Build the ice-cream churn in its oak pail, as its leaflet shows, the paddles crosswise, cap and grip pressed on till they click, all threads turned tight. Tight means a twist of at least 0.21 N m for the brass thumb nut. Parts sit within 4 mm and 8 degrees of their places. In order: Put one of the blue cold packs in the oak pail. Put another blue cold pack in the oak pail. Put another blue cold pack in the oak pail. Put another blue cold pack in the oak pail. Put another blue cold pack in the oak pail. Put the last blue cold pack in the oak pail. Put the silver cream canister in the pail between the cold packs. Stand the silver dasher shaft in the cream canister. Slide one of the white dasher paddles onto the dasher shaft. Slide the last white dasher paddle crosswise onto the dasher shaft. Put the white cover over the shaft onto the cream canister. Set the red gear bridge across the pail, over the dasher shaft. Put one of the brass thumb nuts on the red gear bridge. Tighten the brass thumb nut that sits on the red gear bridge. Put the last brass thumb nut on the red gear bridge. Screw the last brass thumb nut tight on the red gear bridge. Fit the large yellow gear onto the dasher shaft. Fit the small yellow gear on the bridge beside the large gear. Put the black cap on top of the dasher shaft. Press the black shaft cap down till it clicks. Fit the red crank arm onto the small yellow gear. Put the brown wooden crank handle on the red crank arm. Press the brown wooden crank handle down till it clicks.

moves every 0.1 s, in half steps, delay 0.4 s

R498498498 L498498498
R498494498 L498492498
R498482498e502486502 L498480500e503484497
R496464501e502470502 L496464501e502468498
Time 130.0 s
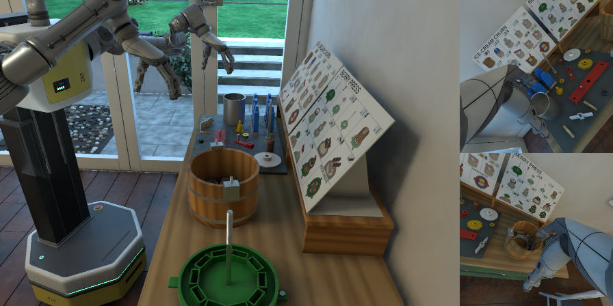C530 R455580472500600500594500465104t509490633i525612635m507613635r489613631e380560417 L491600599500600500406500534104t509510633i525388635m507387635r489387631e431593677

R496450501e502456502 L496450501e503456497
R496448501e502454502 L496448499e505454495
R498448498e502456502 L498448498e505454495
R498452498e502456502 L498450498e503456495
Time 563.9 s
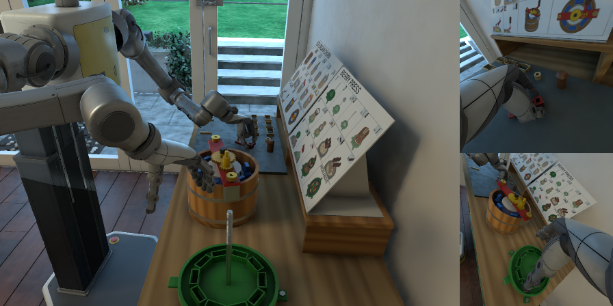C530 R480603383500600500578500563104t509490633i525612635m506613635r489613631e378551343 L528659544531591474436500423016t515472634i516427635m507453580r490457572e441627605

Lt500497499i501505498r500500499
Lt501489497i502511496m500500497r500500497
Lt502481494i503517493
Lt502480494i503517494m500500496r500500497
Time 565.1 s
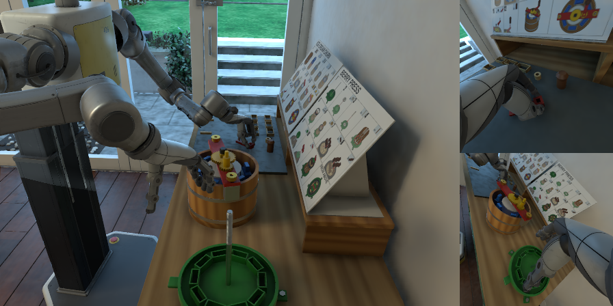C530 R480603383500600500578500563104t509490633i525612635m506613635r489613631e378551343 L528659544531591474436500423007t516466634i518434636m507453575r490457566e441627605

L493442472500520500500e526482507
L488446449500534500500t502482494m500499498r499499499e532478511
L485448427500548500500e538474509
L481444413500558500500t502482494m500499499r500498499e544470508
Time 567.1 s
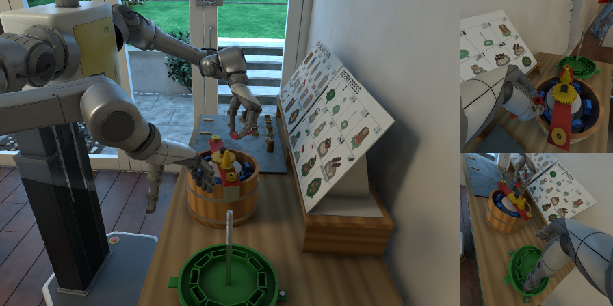C530 R480603383500600500578500563104t509490633i525612635m506613635r489613631e377551343 L512611469472592472428499569007t516466634i517434635m507452568r489453560e491590586

L486484447498534500500t502482494
L491512470498520500500t502482494
L496534488500508500500t502482494
L498540498t502482494
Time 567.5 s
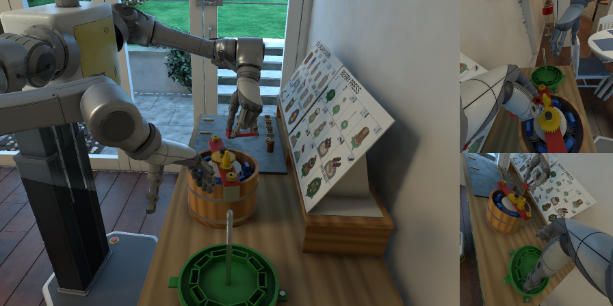C530 R480603383500600500578500563104t509490633i525612635m506613635r489613631e377551343 L508599448462592487466499594007t516466634i517434635m507452568r489453560e502575564

L498528502t502482494
Lt502482494
Lt502482494
Lt502482494
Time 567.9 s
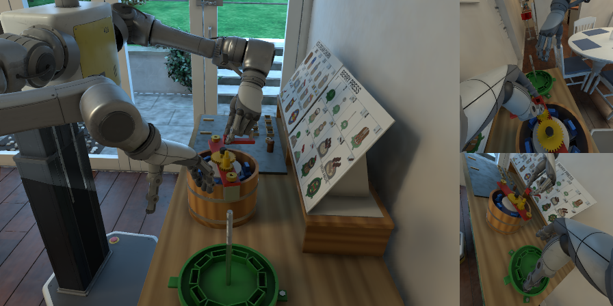C530 R480603383500600500578500563104t509490633i525612635m506613635r489613631e377551343 L506601440460591494483499599007t516466634i517434635m507452568r489453560e503573553

Lt502482494
Lt502482494
L498498504498500498500t502482494
L496498504498500492500t502482494
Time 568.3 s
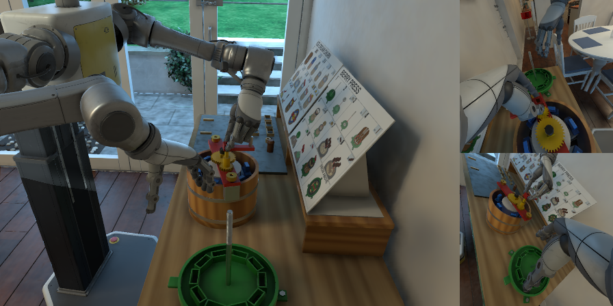C530 R480603383500600500578500563104t509490633i525612635m506613635r489613631e377551343 L506604440460591494483499599007t516466634i517434635m507452568r489453560e502576553

L494500504498500488500t502482494
L494498502500500488500t502482494
L494498502500502492500t502482494
Lt502482494
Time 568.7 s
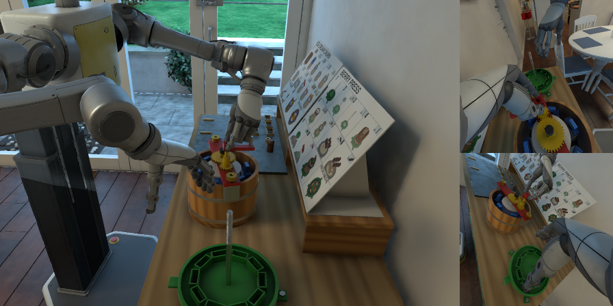C530 R480603383500600500578500563104t509490633i525612635m506613635r489613631e377551343 L506604440461592493483500599007t516466634i517434635m507452568r489453560e502576553

L498500504500500498500t502482494
Lt502482494
Lt502482494
Lt502482494
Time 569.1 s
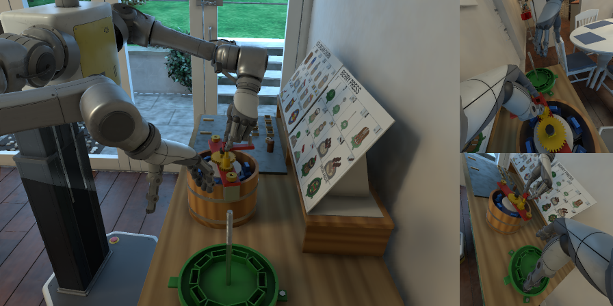C530 R480603383500600500578500563104t509490633i525612635m506613635r489613631e377551343 L505605440467594493484501599007t516466634i517434635m507452568r489453560e502575554

L498500502t502482494
L498502502t502482494
L498504502t502482494
L498506502t502482494
L498506502t502482494
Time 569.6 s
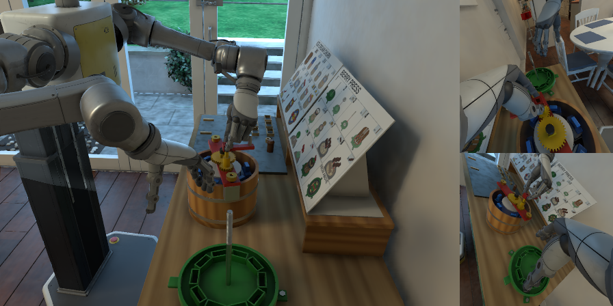C530 R480603383500600500578500563104t509490633i525612635m506613635r489613631e377551343 L505605441468594493483501599007t516466634i517434635m507452568r489453560e502575554

L498506502t502482494
L498506502t502482494
L498506504t502482494
L498506504t502482494
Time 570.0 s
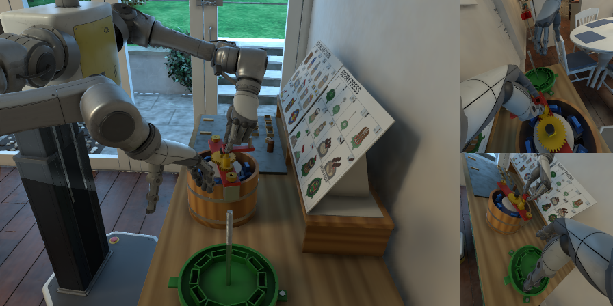C530 R480603383500600500578500563104t509490633i525612635m506613635r489613631e377551343 L505606440468594494483501599007t516466634i517434635m507452568r489453560e502576554

L498506502t502482494
L498506502t502482494
L498506502t502482494
L498506502t502482494
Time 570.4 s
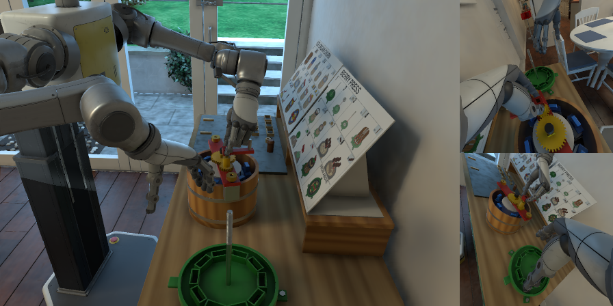C530 R480603383500600500578500563104t509490633i525612635m506613635r489613631e377551343 L505608440468594494483501599007t516466634i517434635m507452568r489453560e502577554

L498504502t502482494
Lt502482494
Lt502482494
Lt501482494
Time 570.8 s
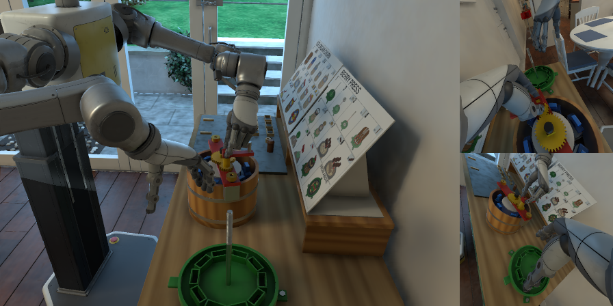C530 R480603383500600500578500563104t509490633i525612635m506613635r489613631e377551343 L505610440468594494483501599007t516466634i517434635m507452568r489453560e501578554

Lt501482494
L498498504500496500500t501482494
L498498504500490500500t501482494
L498498504500488500500t501482494
Lt501482494
Lt501482494
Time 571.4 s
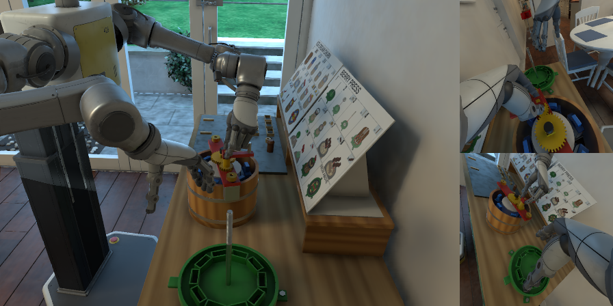C530 R480603383500600500578500563104t509490633i525612635m506613635r489613631e377551343 L505610440468594493483501599007t516466634i517434635m507452568r489453560e501579554

Lt501482494
Lt501482494
Lt501491498i502510497
Lt500499500i500500501
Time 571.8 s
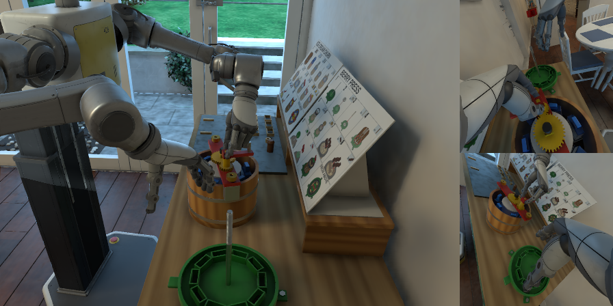C530 R480603383500600500578500563104t509490633i525612635m506613635r489613631e377551343 L505610440468594492477501597007t516466634i517434635m507452568r489453560e501579555

Lt500501500i500499500
hold
L498500502t500501500i500500499
Li500499500
Lt499505500i499495500m500500501r500500501
Lt499506500i499493500m500500502r500502505
Lm500501508
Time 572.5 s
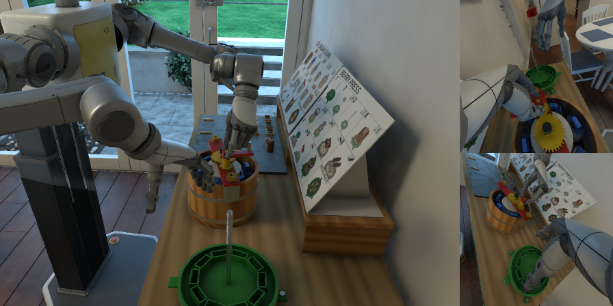C530 R480603383500600500578500563104t509490633i525612635m506613635r489613631e377551343 L505610440468594492477501597011t515469634i517433636m507452568r489453560e501579555

Lt500501500i500497500m500501505r500501506
Lm500503506r500501506
Lm500502504r500501505
Lm500501504r500502504
Lr500501502
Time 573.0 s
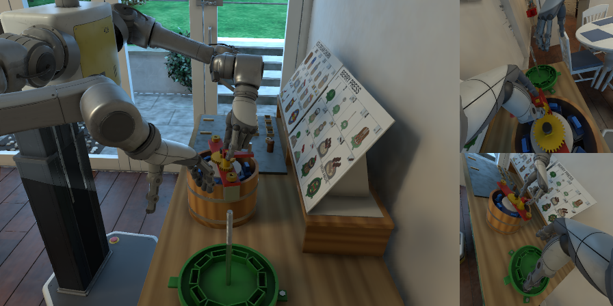C530 R480603383500600500578500563104t509490633i525612635m506613635r489613631e377551343 L505610440468594492477501597019t515474634i516426636m507452571r489455564e501579555

Lm500499502
hold
L498482502
L498458502m500499501
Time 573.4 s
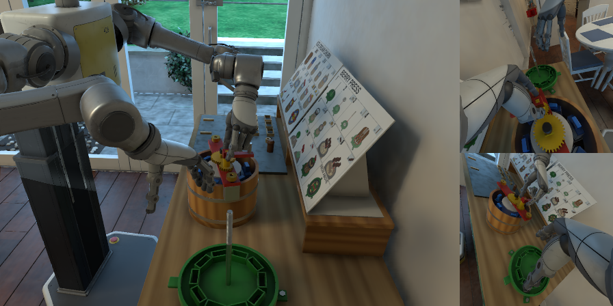C530 R480603383500600500578500563104t509490633i525612635m506613635r489613631e377551343 L505610440468594492477501597017t515473634i516425636m507455577r489456571e501580555

L498436504t499503500i500497500m500499501
L498424506
L503438516500496498500
L511466532500490496500
L522500557500482496500
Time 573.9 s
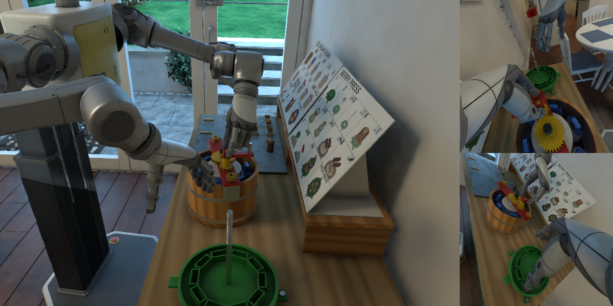C530 R480603383500600500578500563104t509490633i525612635m506613635r489613631e377551343 L505607440468594492477501597018t515473634i516425636m507454579r489457571e502578555

L531524579502476494500
L538540600504470492500
L544548612504466490500
L545552618506464490500
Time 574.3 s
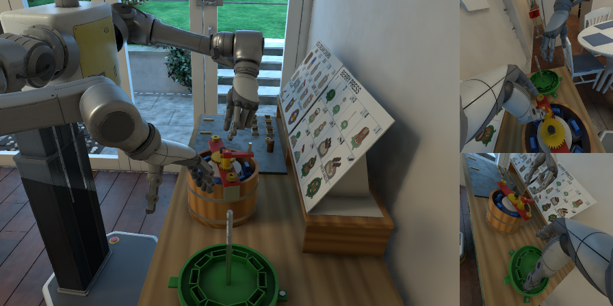C530 R480603382500600500578500563104t509490633i525612635m506613635r489613631e377551343 L507595443470595491474501597022t514476634i516422636m507453580r489457571e503571558

L545552618508464490500
L545550616508464490500
L547552616508464492500
L549552618508464492500
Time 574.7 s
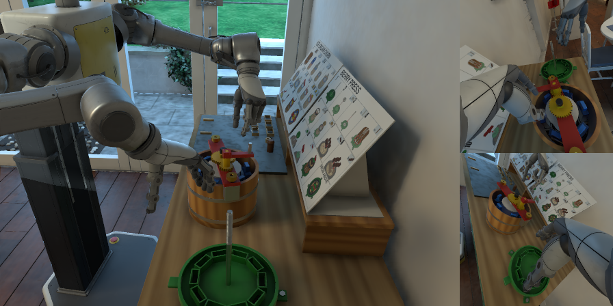C530 R480603383500600500578500563104t509490633i525612635m506613635r489613631e377551343 L514601459477596487457501590023t514476634i516422636m507453580r489457571e499576577

L547552618510464492500
L547552616510464492500
L550550614510464492500e458510552
L550550614510464494500e460508546
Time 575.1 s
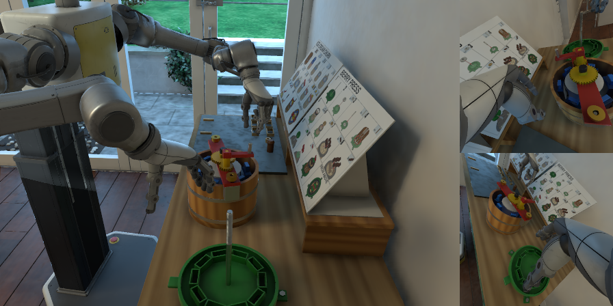C530 R480603383500600500578500563104t509490633i525612635m506613635r489613631e377552343 L525614486487598487433501574023t514476634i516422636m507453580r489457571e490582596

L548552614512464494500e462510539
L544548604512466494500e469512529
L537542588510472496500
L526540561506480498500
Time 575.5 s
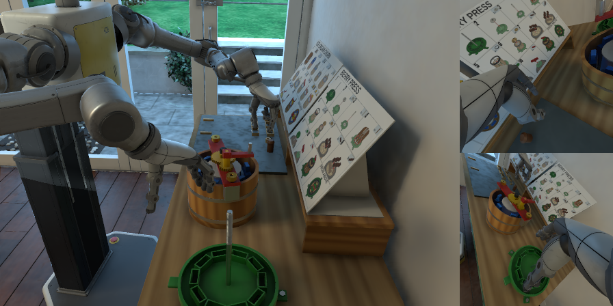C530 R480603383500600500578500563104t509490633i525612635m506613635r489613631e377552343 L536625511495600492416500554023t514476634i516422636m507453580r489457571e480585609

L513542533504490498500
L504532512502496498500
L500516502
hold
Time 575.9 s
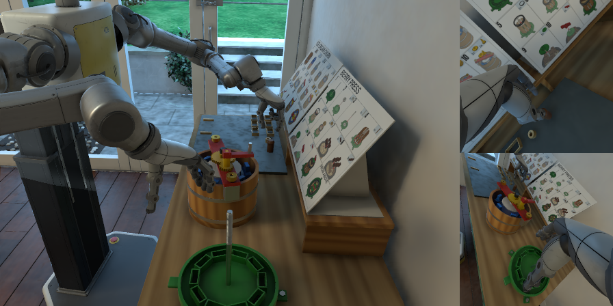C530 R480603383500600500578500563104t509490633i525612635m506613635r489613631e377552343 L546635532499600498406500533023t514476634i516422636m507453580r489457571e473587617

hold
L498498502
L498510502
L498534502
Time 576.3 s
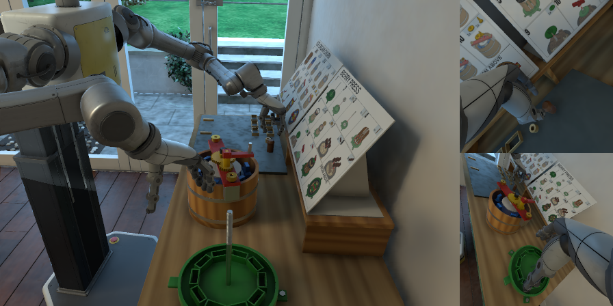C530 R480603383500600500578500563104t509490633i525612635m506613635r489613631e377551343 L548641537500600500404500528023t514476634i516422636m507453580r489457571e471590617

L498548502
L498548502
L498538502
L498530502
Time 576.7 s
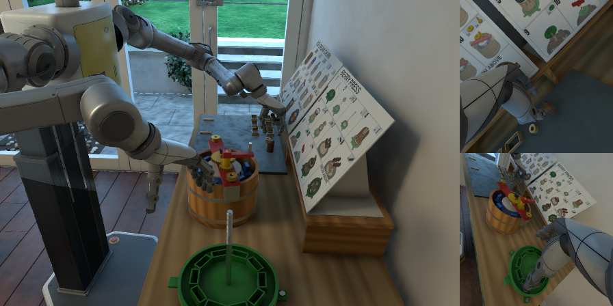C530 R480603383500600500578500563104t509490633i525612635m506613635r489613631e377551343 L548642536500600500404500528023t514476634i516422636m507453580r489457571e471591616

L498522502
hold
hold
hold
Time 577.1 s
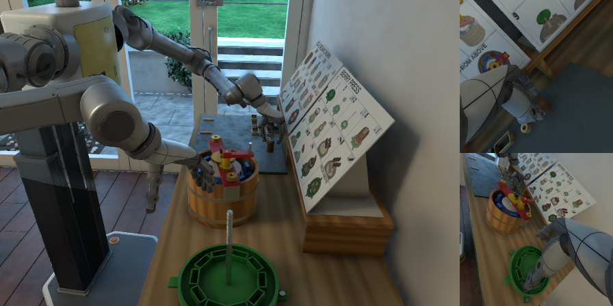C530 R480603383500600500578500563104t509490633i525612635m506613635r489613631e377551343 L548652537500600500404500528023t514476634i516422636m507453580r489457571e469596615

Lt501496500i500505500
Lt501495500i500506500
Lt501495500i500506500
Lt501496500i500506499
Lt500496500i500506499
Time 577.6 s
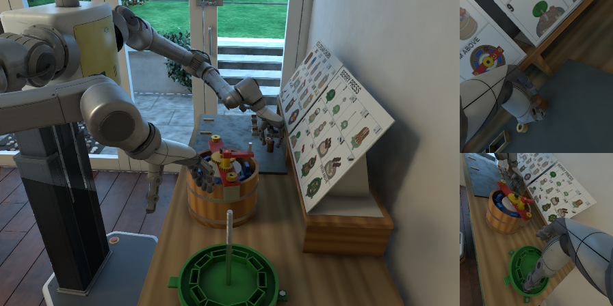C530 R480603383500600500578500563104t509490633i525612635m506613635r489613631e377551343 L548655537500600500404500528023t514476634i516422636m507453580r489457571e468598614

Li500506500
Lt499500500i500501500
Lt500493498i501507498m500500499r500500499
Lt501485496i502514495m500500497r500500497
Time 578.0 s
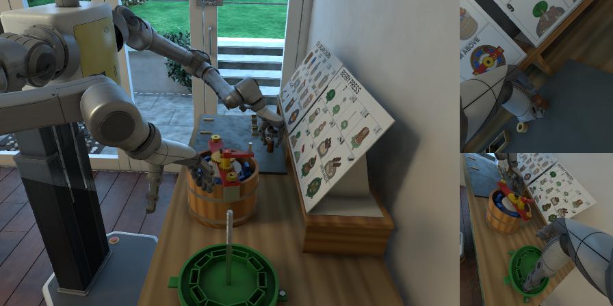C530 R480603383500600500578500563104t509490633i525612635m506613635r489613631e377551343 L548655537500600500404500528014t515471634i516429636m507453580r489457571e468598614

Lt502480494i503518494m500500496
Lt501481494r500500497
Lt501481494i503518494m500500497r500500497
Lt501481495m500500497r500500497
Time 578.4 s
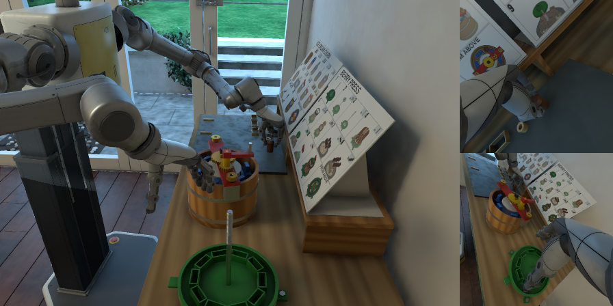C530 R480603383500600500578500563104t509490633i525612635m506613635r489613631e377551343 L548655537500600500404500528012t515470634i516431635m507453580r489457571e468598614

Lt501482495m500500497r500500497
Lt501482495m500500497r500499497
L498484500t501482494i503519493m500500497r500499497
L496458496t501482494m500500497r500499497e514476505
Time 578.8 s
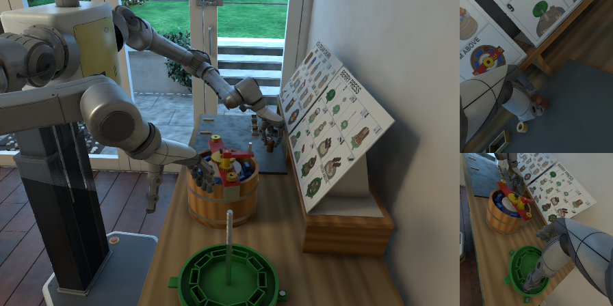C530 R480603383500600500578500563104t509490633i525612635m506613635r489613631e377551343 L548655537500600500404500528009t516468633i517432635m507453576r489456567e468598614

L493436478t501482494m500500497
L484432447t501482494m500499497r500499498
L475430419500502502500t501482495
L468426397t501482495r500498499
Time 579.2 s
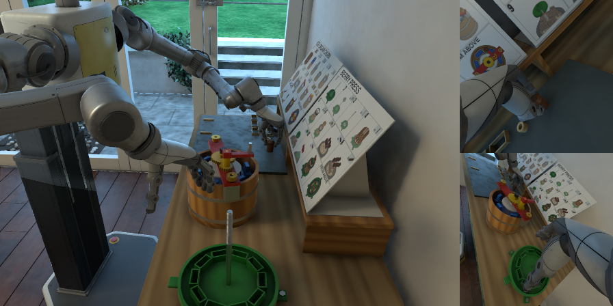C530 R480603383500600500578500563104t509490633i525612635m506613635r489613631e377551343 L548654536500600500404500528009t516468634i517432635m507453572r489456563e468597614

L466422389500502502500t501482495e561488426
L467420385500502502500t501481494e563484416
L467420385500504502500t501481494e564480408
L465420385t501481494e560478400
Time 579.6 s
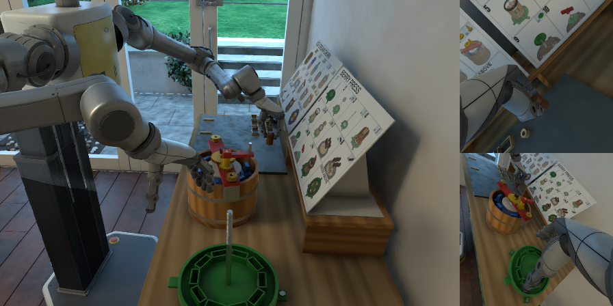C530 R480603383500600500578500563104t509490633i525612635m506613635r489613631e377551343 L546642529500600500404500528009t516468634i517432635m507452569r489455561e474594611

L464420387500502502500t501481494e556472394
L464420387500502502500t501481494e550468388
L464422387500504502500t501481494e545462386
L466420387t501481494
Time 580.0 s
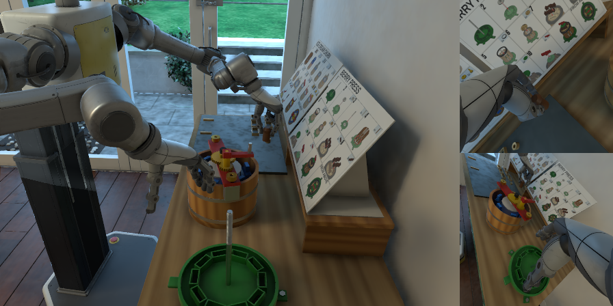C530 R480603383500600500578500563104t509490633i525612635m506613635r489613631e377551343 L538624502499600500405499530010t516468634i517433635m507452568r489453560e487591594

L466418387498502502500t501481494
L466420389498502502500t501481494
L468428399500502502500t501481494
L471438413t501481494e508444408
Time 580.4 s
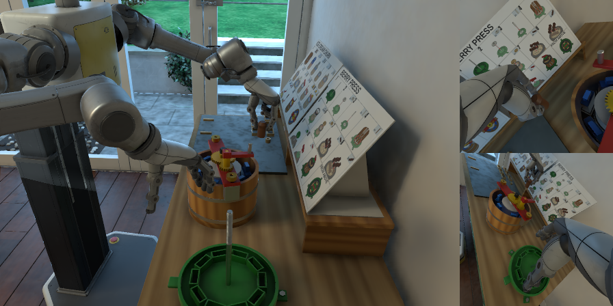C530 R480603383500600500578500563104t509490633i525612635m506613635r489613631e377551343 L531608478497600500405497532010t516468634i517433635m507452568r489453560e498584571

L477462435498502500500t501481494e508438442
L486492459498502500500t501481494e503462468
L493522480t501481494e499494486
L496540494t501481494
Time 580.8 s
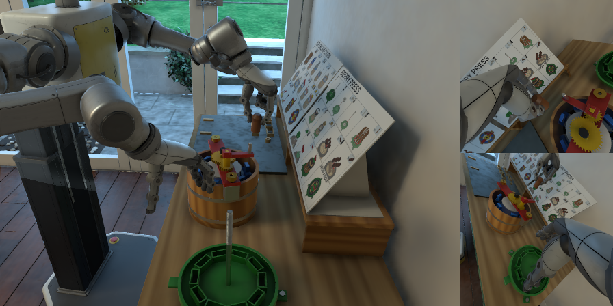C530 R480603383500600500578500563104t509490633i525612635m506613635r489613631e377551343 L525594457496600500406496533010t516468634i517433635m507452568r489453560e502574546

L498538502t500481494
L498518504t500481494
Lt500481494
Lt500481494
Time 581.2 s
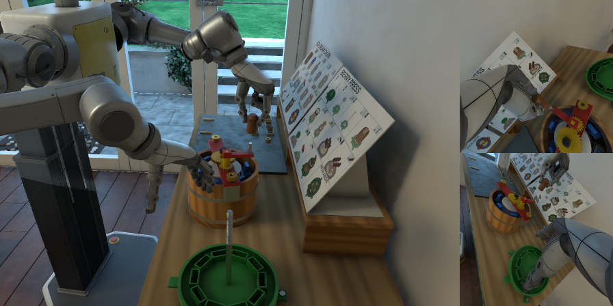C530 R480603383500600500578500563104t509490633i525612635m506613635r489613631e378551343 L521590444495600500406496534010t516468634i517433635m507452568r489453560e503566538

Lt500481494
Lt500481494
Lt500481494
L498502502498500498500t500481494
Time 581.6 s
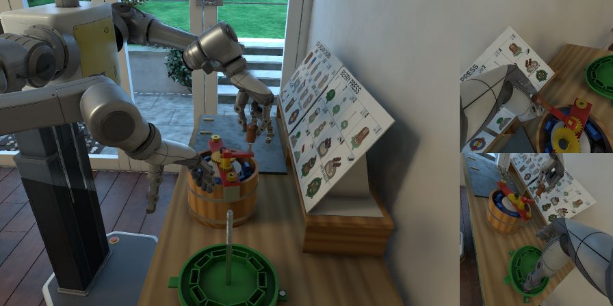C530 R480603383500600500578500563104t509490633i525612635m506613635r489613631e377551343 L521595444495600500406496534010t516468634i517433635m507452568r489453560e503569539

L496504502498500494500t500481494
L496506504t500481494
L498506504t500481494
L498508502t500481494
L498508502t500481494
L498506502t500481494
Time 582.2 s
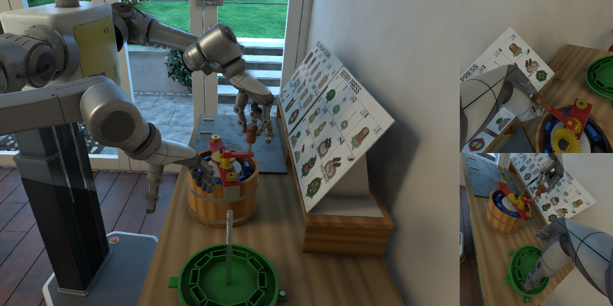C530 R480603383500600500578500563104t509490633i525612635m506613635r489613631e377551343 L521595443497600499406498534010t516468634i517433635m507452568r489453560e502570539

L498506504t500481494
L498506504t500481494
L498508504t500481494
L498508502t500481494
